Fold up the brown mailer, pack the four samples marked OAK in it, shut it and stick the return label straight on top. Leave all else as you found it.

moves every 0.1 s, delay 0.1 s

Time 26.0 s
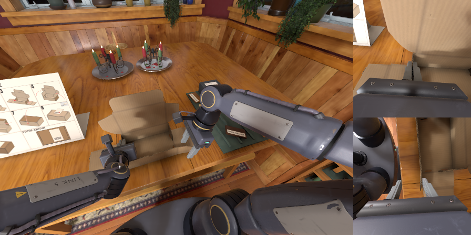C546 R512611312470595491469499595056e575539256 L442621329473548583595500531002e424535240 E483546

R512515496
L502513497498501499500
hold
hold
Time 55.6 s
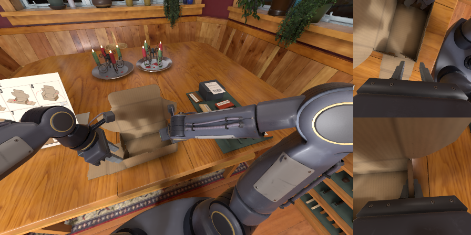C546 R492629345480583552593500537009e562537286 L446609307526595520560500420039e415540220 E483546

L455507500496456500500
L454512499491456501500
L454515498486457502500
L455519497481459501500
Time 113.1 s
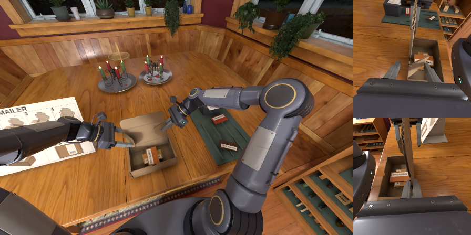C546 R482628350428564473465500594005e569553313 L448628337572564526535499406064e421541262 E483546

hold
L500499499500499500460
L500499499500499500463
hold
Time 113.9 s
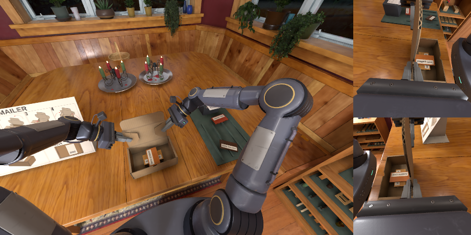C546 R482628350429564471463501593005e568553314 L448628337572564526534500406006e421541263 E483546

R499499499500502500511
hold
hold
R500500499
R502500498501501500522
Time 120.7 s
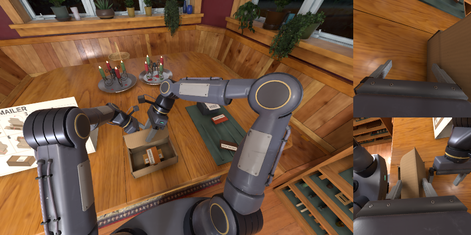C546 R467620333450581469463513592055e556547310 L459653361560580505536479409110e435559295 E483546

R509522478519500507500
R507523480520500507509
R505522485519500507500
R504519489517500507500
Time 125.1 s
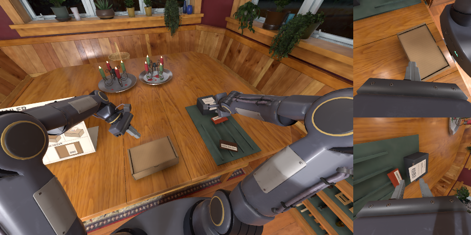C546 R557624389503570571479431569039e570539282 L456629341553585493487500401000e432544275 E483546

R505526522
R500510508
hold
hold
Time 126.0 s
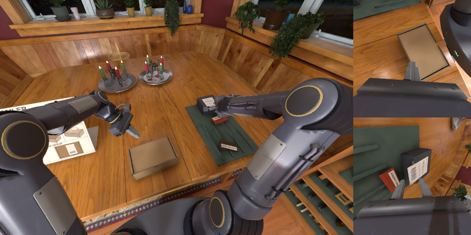C546 R559633397505568573478429567039e568542295 L456629341553585493487500401000e432544275 E483546

R502518523
R502519524
R501512518
R500500509 L500499498
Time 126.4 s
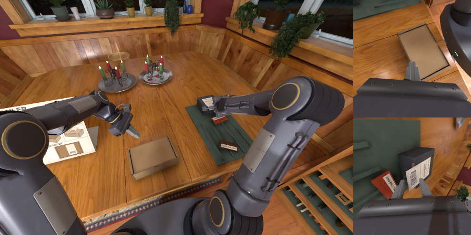C546 R560640405505569573478430568039e568547305 L456629341553585493487500401000e432544275 E483546

R500491503
R499486501
R498487502
R498488504
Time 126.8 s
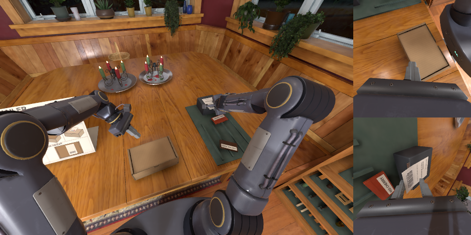C546 R560638408505568573478430567039e567547306 L456629340553585493487500401000e432544275 E483546

R498491503501500500473e497499500
R501500496
R502507491
R502505493
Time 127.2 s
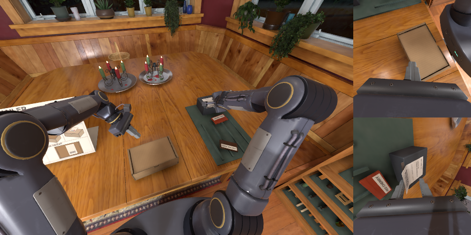C546 R560636409505568573478429567039e566546305 L456629341553585493487500401000e432544275 E483546

hold
hold
R500500499500500500488
hold
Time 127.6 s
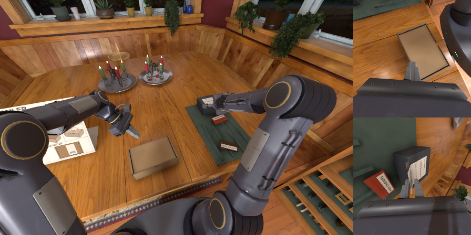C546 R560637407505568573478429567012e565546305 L456629341553585493487500401000e432544275 E483546

hold
R500500498
R500497498
R500491500
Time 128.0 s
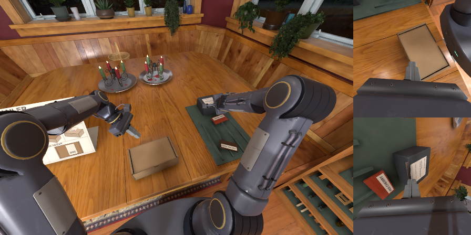C546 R560637407505568573478429567000e565546305 L456629341553585493487500401000e432544275 E483546

R499485502
R498481505
R497478508
R496475509
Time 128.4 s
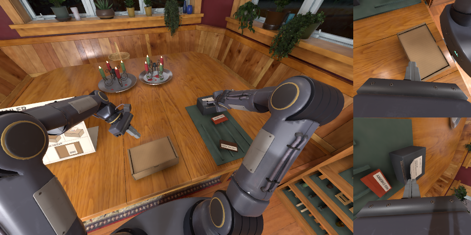C546 R560632409505568573478429567000e567546303 L456629340553585493487500401000e432544275 E483546

R496473508
R497469506
R499467502
R501469495
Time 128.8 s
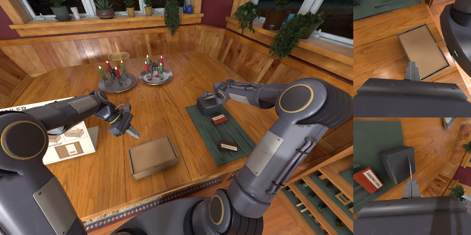C546 R558620413505568573478429567000e570546300 L456629340553585493487500401000e432544275 E483546

R502476490
R502487492
hold
hold
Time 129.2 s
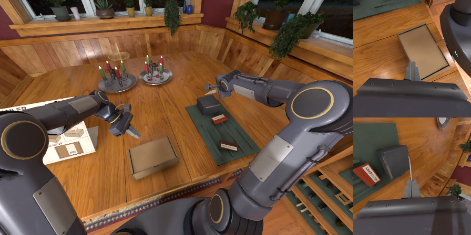C546 R559610410505568573478429567000e571543295 L456629341553585493487500401000e432544275 E483546

hold
hold
hold
R499498499
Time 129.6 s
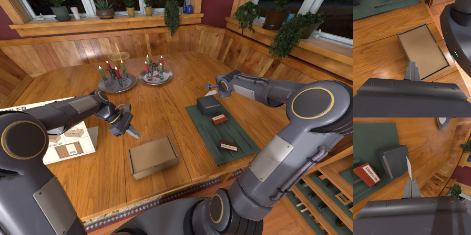C546 R559611410505568573478429567000e571544295 L456629341553585493487500401000e432544275 E483546

hold
hold
R483499479
R466500460500499500500
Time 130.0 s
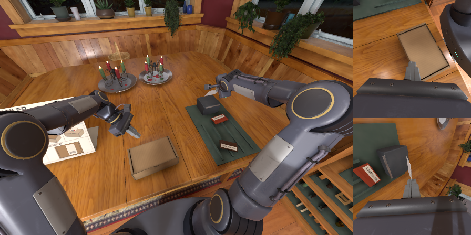C546 R559610410505568573478429567000e571543295 L456629341553585493487500401000e432544275 E483546

R461499453
R461500453500499500500
R460501453
R461501453499499500500
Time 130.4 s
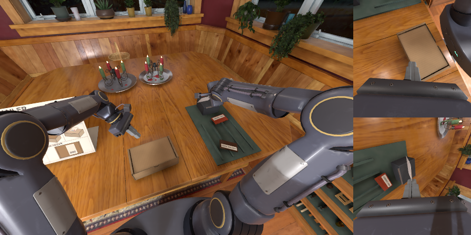C546 R544611392504568574477429566000e569539283 L456629341553585493487500401000e432544275 E483546

R462501455499498500500
R461500454
R462500454500499500500
R460501453500498500500
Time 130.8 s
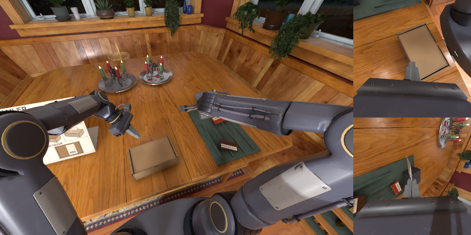C546 R527611372502568573476429566000e570537274 L456629341553585493487500401000e432544275 E483546

R461501454
R459501453499499500500
R459502456499499500500
R457504459
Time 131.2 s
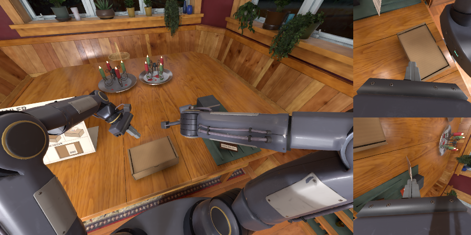C546 R510611352501568574475429566000e570537273 L456629341553585493487500401000e432544276 E483546

R453507466500499500500
R449509470
R448511473
R451512476
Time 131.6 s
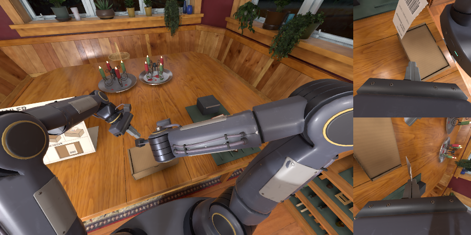C546 R489614337500568574474429565000e558537289 L456629341553585493487500401000e432544275 E483546

R470514485
R491516494
R501515499
R501513499
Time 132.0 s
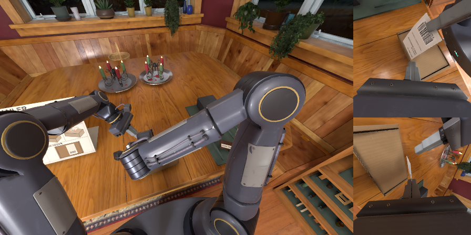C546 R476621330500568574474429565000e541540299 L456629341553585493487500401000e433544275 E483546

R503511494
R505511488
R506511486
R505513488e492503505
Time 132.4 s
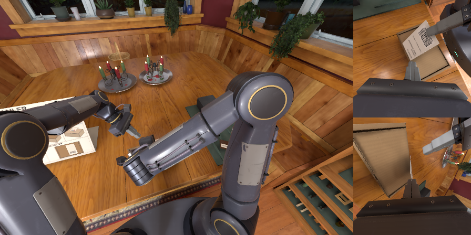C546 R477626328500568574474429565000e538540300 L456629341553585493487500401000e432544275 E483546

R504515489e490505507
R504516491499500500500e488504506 L503501499
R503516492e486504506 L520506497
R502517494 L537514494
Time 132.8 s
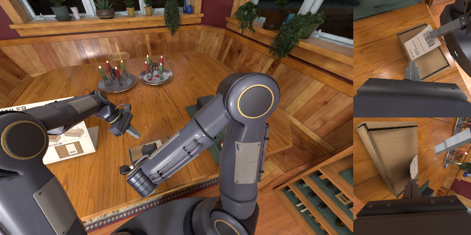C546 R479633323500568573474429566000e534542302 L456630341553585493487500401000e433544275 E483546

R502516496 L542523494e519503508
R501512498 L536526496
R501507499 L521521498
L507513499500500500500
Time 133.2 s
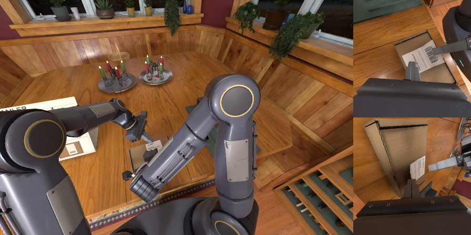C546 R479640322500568573474429566000e528544305 L472639339553585493487500401000e439545278 E483546

L500509499
L500508499
hold
L500504499
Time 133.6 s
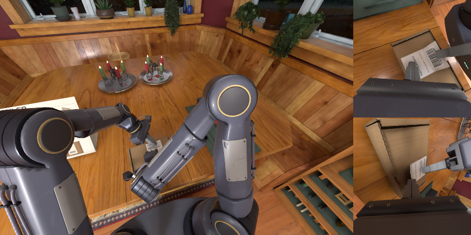C546 R480640322500568573474429566000e527544305 L474643339553585493487500401000e440546281 E483546

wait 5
R501500500
hold
hold
R501500500500500500514
hold
hold
hold
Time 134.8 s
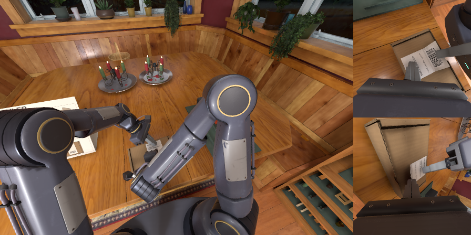C546 R480640322500568573474429566000e527544306 L474643339553584493487500401000e440546281 E483546

hold
hold
R502498496
R504495491
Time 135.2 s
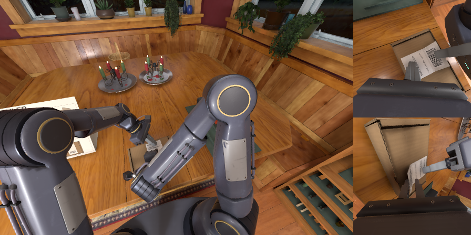C546 R480640322500568573474429566014e527544306 L474643339553584493487500401000e440546281 E483546

R506490484
R509485477
R519482485500500500526 L502501496
R532480504 L504495491
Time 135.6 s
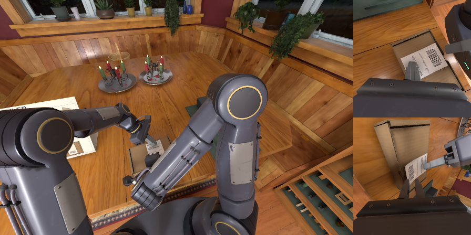C546 R482636316500568573474429566014e530541301 L474643339553584493487500401000e440546281 E483546

R541480519 L507493484
R543481526 L510496476
R540484530 L509501478
R538486535 L505504487
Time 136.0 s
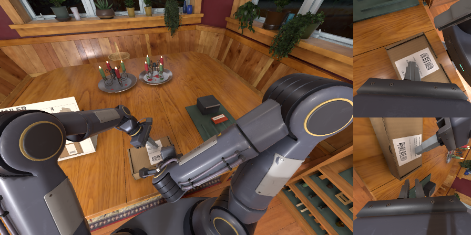C546 R498628322499568573474429566014e557537288 L476642332553585493487500401000e439543276 E483546

R536488538 L501506495
R535489539 L500507498
R526491530 L500504499
R513495515 L500504499
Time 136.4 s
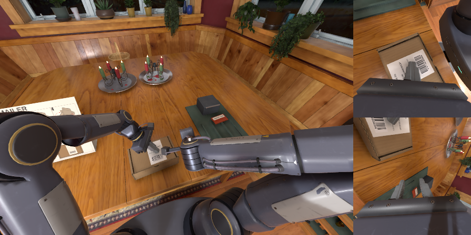C546 R514623338499569573474430566040e572538268 L478644329553585493487500401000e439543275 E483546

R503498503 L501501497
R500499499501500499500 L502496494
L505493486
L508494478e502491484
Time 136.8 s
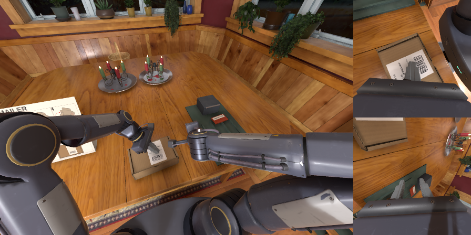C546 R518622342500568573473429566040e573538265 L478643328553585492487499401000e439542274 E483546

L508500478e503493487
L505505487
L502506494
L501506498
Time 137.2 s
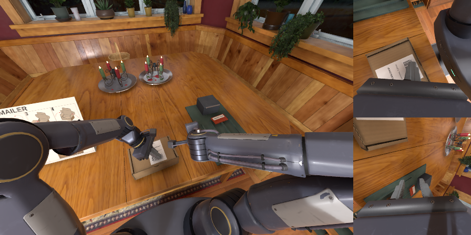C546 R517622342500568573473429565040e573538265 L481643321553585493487500401000e439540269 E483546

L500504499
hold
hold
L491481493
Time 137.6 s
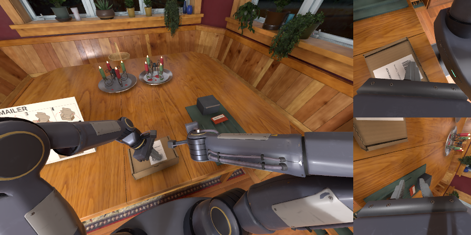C546 R517622342500568573473429565040e573538265 L481644321553585493487500401000e439540270 E483546

L480461487500500501540
L469457481
L460465479
L454469477
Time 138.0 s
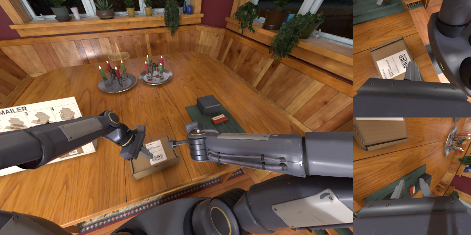C546 R517622342500568573473429565040e573538265 L471630315552585493487500401000e433536257 E483546

L456473478
L473483486
L490494494
hold
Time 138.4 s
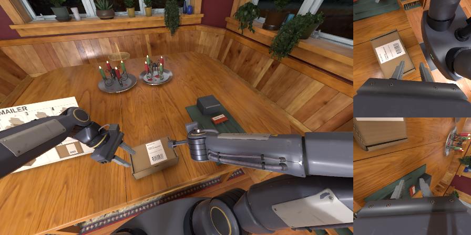C546 R518622342500568573473429565040e573538265 L457620308552585493487500401040e424535242 E483546

hold
hold
hold
hold
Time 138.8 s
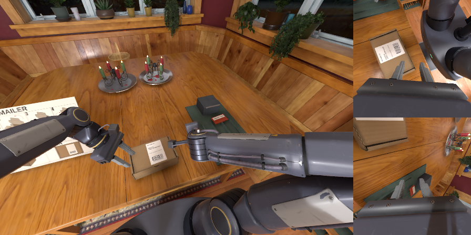C546 R517622342500568573473429565040e573538265 L457621308552585493487500401040e424535242 E483546

hold
hold
hold
hold
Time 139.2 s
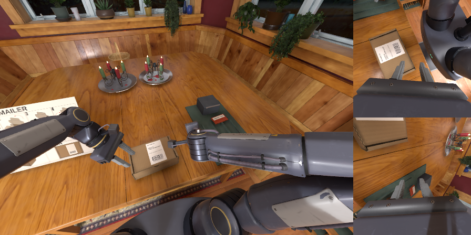C546 R517622342500568573473429565040e573538265 L457621308552585493487500401040e424535242 E483546

done
